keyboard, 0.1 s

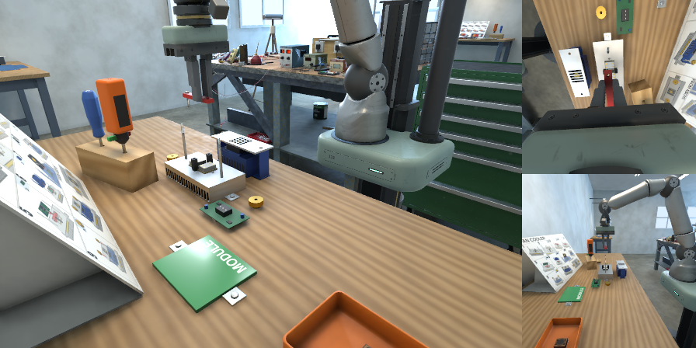R -117 122 632, 0 100 0, -74 0 -67, 13. Base. Camera 321, -1 42 91, 100 2 0

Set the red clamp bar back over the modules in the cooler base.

> a2 f25 w1 x13
